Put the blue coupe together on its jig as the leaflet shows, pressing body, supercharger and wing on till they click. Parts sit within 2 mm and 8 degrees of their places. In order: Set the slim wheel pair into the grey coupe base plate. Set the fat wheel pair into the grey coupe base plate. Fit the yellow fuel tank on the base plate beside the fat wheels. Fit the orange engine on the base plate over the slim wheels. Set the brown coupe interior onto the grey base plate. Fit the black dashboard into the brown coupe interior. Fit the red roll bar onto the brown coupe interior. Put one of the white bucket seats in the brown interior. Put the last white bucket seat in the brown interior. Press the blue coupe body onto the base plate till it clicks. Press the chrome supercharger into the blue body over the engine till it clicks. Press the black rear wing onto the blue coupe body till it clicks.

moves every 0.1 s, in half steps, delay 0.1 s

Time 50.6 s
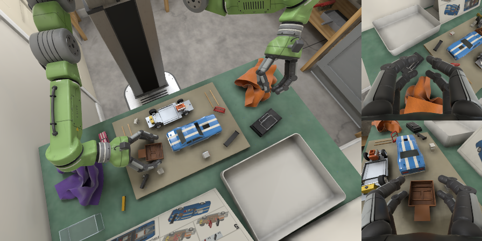C570 R475654272581557513515500401068t518458647i518542647m482542646r482459646e409601339 L571628317485567427402500520016t518516647i518484646m482484646r482516646e516605400

Rt500505500m500495500r500505500
Rt500505500i500495500m500495500r500505500
Rt500504499i500494499m500494499r500506499
Rt500514497i500479496m500480496r500520496
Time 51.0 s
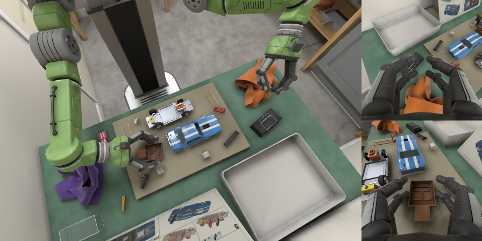C570 R475654272581557512515500401054t518465647i518536647m482536646r482464646e409601339 L571628317485567427402500520016t518516647i518484646m482484646r482516646e516605400

Rt500522494i500469491m500468491r500532491
Rt500497501i500504501m500499501r500500501
Rt500488503
hold
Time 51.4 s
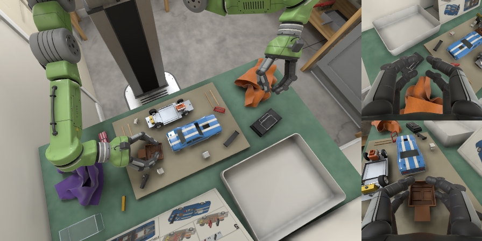C570 R475654272581557512515500401031t518474645i518521644m482535647r482465647e409601339 L571627317485567427402500520016t518516647i518484646m482484646r482516646e516605400

hold
R499480502
R501458507
R506440520500496500500r500502500
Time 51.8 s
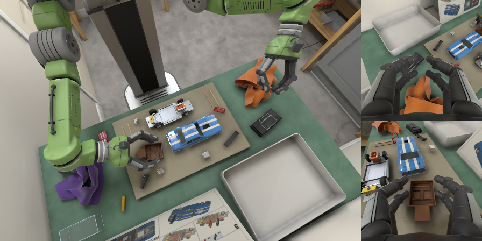C570 R475651272581557512515500401052t518466647i518534647m482536647r482464647e409601339 L571628317485567427402500520016t518516647i518484646m482484646r482516646e516605400

R511432540500490500500m500497499r500503499
R519446563500486500500
R527468584500482500500m500497499
R533486595500478500500r500503499
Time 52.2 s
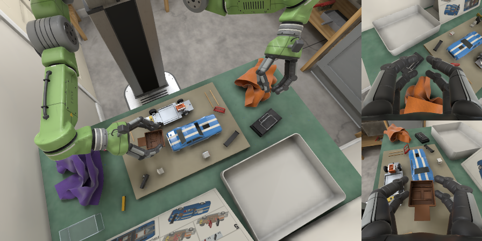C570 R478639283580557518522500402053t518466647i518534647m482536647r482464647e409597345 L571627317485567427402500520016t518516647i518484646m482484646r482516646e516605400

R532496597500478500500m500496500
R530506596503478499500
R528514586503480499500r500504500
R518526558500486500500
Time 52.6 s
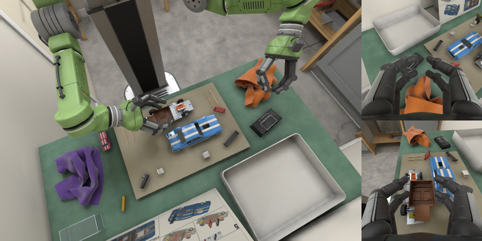C570 R485639303576558530536500407053t518466647i518534647m482535647r482464646e409596355 L572628317485567427402500520016t518516647i518484646m482484646r482516646e516605399

R506536527m500496499
R500526509
R498508504501498498500r500505499
hold
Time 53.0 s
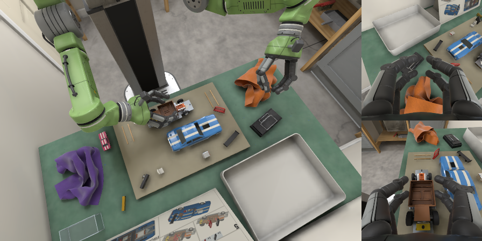C570 R487644309575558533540500408053t518466647i518534647m482535646r482464647e409598358 L572628317485567427402500520016t518516647i518484646m482484646r482516646e516605399

hold
Rm500495500
Rr500505500
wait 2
R499510502501500503500m500494499
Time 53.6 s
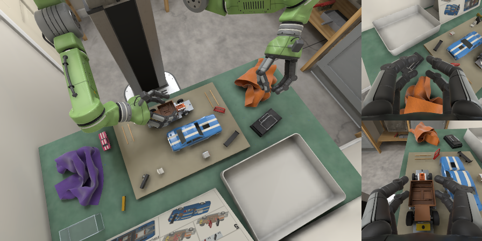C570 R487644309575557533541500409053t518466647i518534647m482535647r482465647e409599358 L572628317485567427402500520016t518516647i518484646m482484646r482516646e516605399

R499522502
R497524501r500506499e501520498 Le500498500
R497520501e499522502 Le500496500
hold
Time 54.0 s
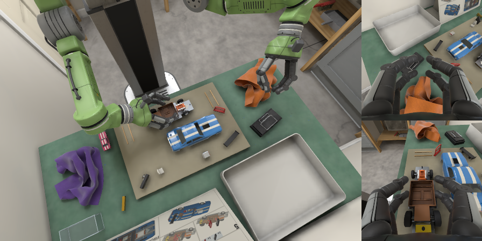C570 R487649309574558533541501409053t518466647i518534647m482535647r482465647e410601358 L572628317485567427402500520016t518516647i518484646m482484646r482516646e516605399

hold
hold
R499500502t500494500i500506500m500499500r500500499
Rm500500499r500499500
Rt500496500m500501500r500498500
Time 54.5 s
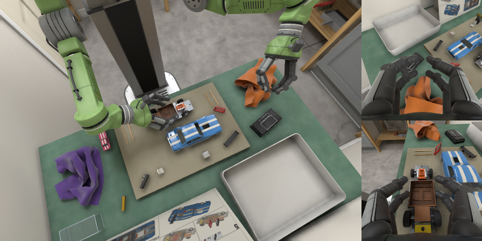C570 R487649309574558533541501409058t518462647i518537647m482536647r482464646e410602358 L571628317485567427402500520016t518516647i518484646m482484646r482516646e516605400

Rr500498500
Rm500501500r500497500
Rm500502500r500497500
Rm500503500
hold
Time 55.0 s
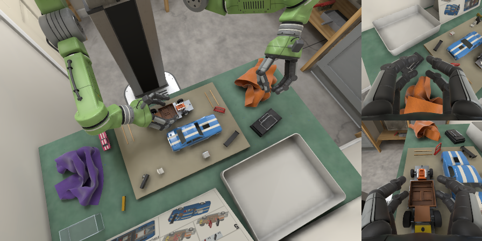C570 R487649309574558533541501409064t518460647i518540647m482538646r482461646e410602358 L572628317485567427402500520016t518516647i518484646m482484646r482516646e516605400

hold
R497480501 Le500490500
R497460497499502502500e498494504 Le500488500
R492446479497510501500
R483444460499518502500t500503500i500497500m500497500r500503500
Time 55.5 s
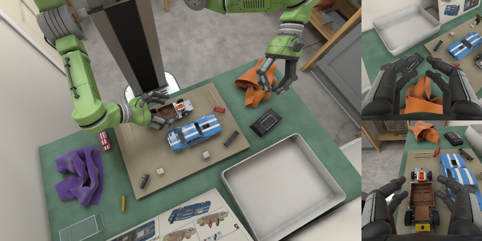C570 R487645308574559533540501408064t518460647i518540647m482540646r482461646e409601358 L572627317485567427402500520016t518516647i518484646m482484646r482516646e516603400

R476460435498526504500t500505499i500493499m500493499r500507499
R473488416498532504500t500516497i500477496m500478496r500522496
R470504409498536504500t500504500i500495500m500495500r500505500
R469508406497538501500t500496501i500505501m500505501r500495501
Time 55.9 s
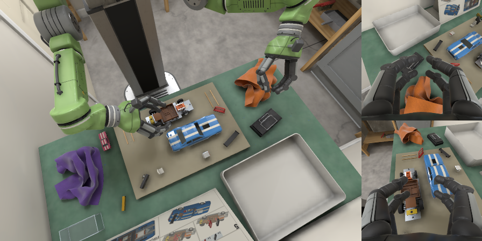C570 R483638295577561518523500403048t518467646i518531646m482531645r482469645e409599356 L571627317485567427402500520016t518516647i518484646m482484646r482516646e515603400

R468508408498540499500r500489502
R468506408497540497500
R468506408496540494500t500499500
R468510408497538492500
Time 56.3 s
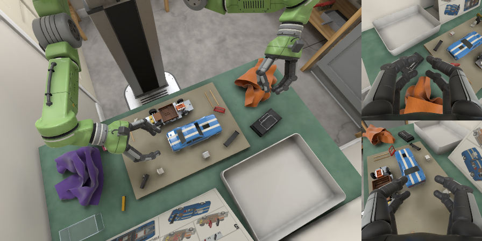C570 R476639273580560496495500400055t518464647i518535647m482535646r482465646e408601351 L571628317485567427402500520016t518516647i518484646m482484646r482516646e515603400

R469510410497538492500
R471508416497536492500
R478508436498528495500
R484508456497520497500
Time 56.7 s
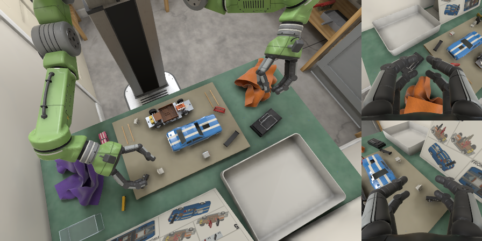C570 R470641253579555474469500405056t518464647i518536647m482536646r482464646e408602345 L571628317485567427402500520016t518516647i518484646m482484646r482516646e515603400

R492504479
R497502497498504499500
R499500502
hold
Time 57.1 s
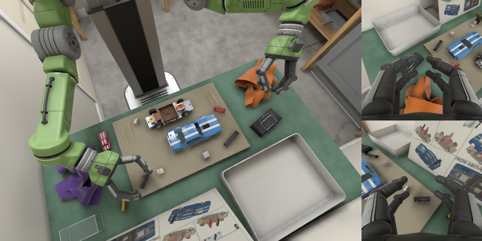C570 R468642247578554467461500408056t518464647i518536647m482536646r482464646e407603344 L571627317485567427402500520016t518516647i518484646m482484646r482516646e515603400

hold
R499518502
R497536501500502500500
R497542501
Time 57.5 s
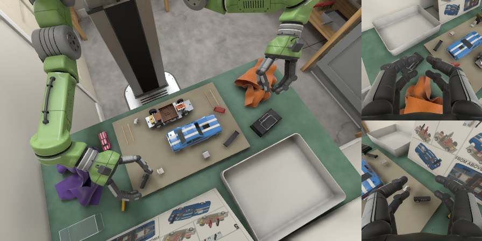C570 R468644247578554467461500408056t518464647i518536647m482536646r482464646e407604344 L571627317485567427402500520016t518516647i518484646m482484646r482516646e515603400

R499538502
R499524502
hold
hold
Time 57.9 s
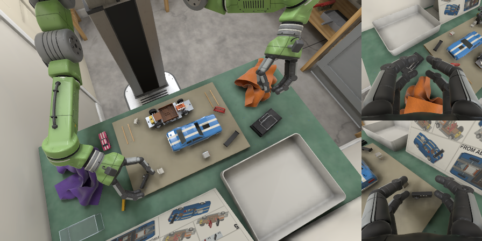C570 R468652247577554466460500408056t518464647i518536647m482536646r482464646e408606344 L571627317485567427402500520016t518516647i518484646m482484646r482516646e515603400

Rt500503500i500497500m500497500r500503500
Rt500505500i500495500m500495500r500505500
Rt500505500i500495500
Rt500504500i500496500m500495500r500505500
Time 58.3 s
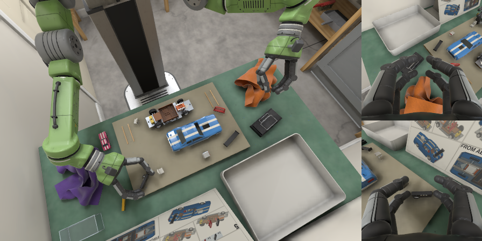C570 R468652247577554466460500408048t518468647i518532647m482532646r482468647e408606344 L571627317485567427402500520016t518516647i518484646m482484646r482516646e515603400

Rt500510498i500486497m500487497r500513497
Rt500520494i500472491m500473491r500528491
Rt500499500i500501500m500499500r500501500
Ri500511503m500500501
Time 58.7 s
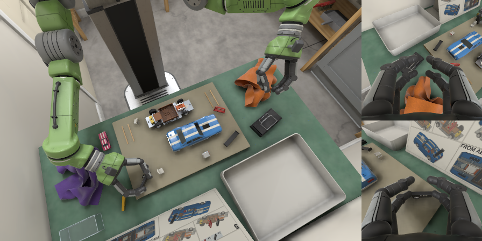C570 R468652247577554466460500408016t518482644i518514642m482530646r482470646e408606344 L571627317485567427402500520016t518516647i518484646m482484646r482516646e515603400

hold
hold
Rm500498500r500502500
R499496502m500497500
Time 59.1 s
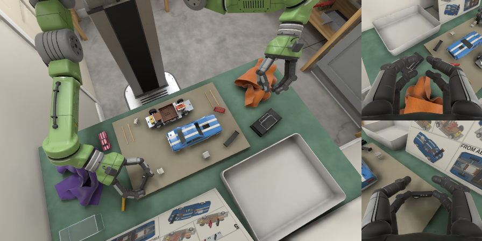C570 R468652247577554466460500408042t518471646i518529647m482531647r482469647e408606344 L571627317485567427402500520016t518516647i518484646m482484646r482516646e515603400

R500478504500498500500r500503500
R504462515500494500500m500497500
R515460546501484503500m500497500
R528466577501472507500m500496499r500504500
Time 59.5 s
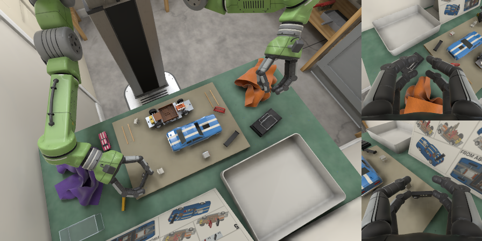C570 R469647249578554468463500407042t518471646i518529647m482531647r482469647e407605344 L571628317485567427402500520016t518516647i518484646m482484646r482516646e515603400

R534472593501464507500
R537474597501462507500
R537476597502462505500m500496499r500504499
R536476598503460503500
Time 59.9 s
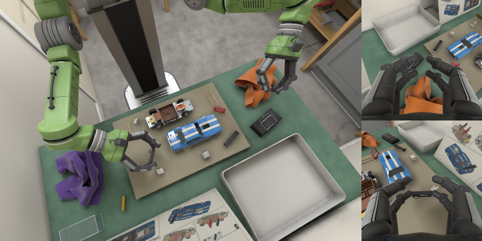C570 R477641269580559488487499401043t518471646i518529647m482530647r482469647e408603351 L571627317485567427402500520016t518516647i518484646m482484646r482516646e515603400

R536476598503460499500r500505499
R536476598502460494500m500495499r500505499
R537476601502460494500
R536480598502460494500
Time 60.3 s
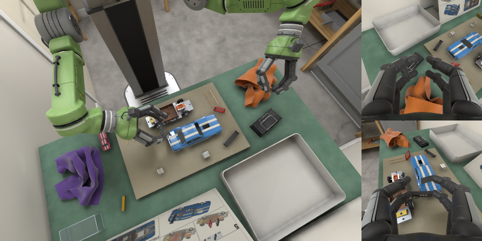C570 R485636291581558512515500401043t518471646i518529647m482530647r482469647e408600356 L571628317485567427402500520016t518516647i518484646m482484646r482516646e515603400

R535496591503464493500
R529516578503468493500r500506498
R518534549503480497500
R506540522503490499500m500494499
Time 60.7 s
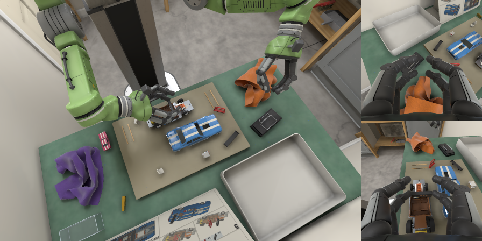C570 R492637310578555531538500407043t518471646i518529647m482530647r482470647e409600359 L572627317485567427402500520016t518516647i518484646m482484646r482516646e515603400

R499528506
Rr500506499
hold
hold
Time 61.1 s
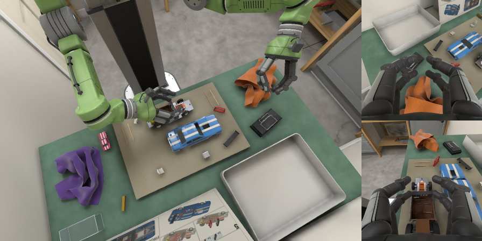C570 R492641311577554534540501408043t518471646i518529647m482530647r482470646e410602359 L572628317485567427402500520016t518516647i518484646m482484646r482516646e515603400

Rm500493499
hold
Rr500507499
hold
R497502501
R497510501
R499520502500502500500m500493498
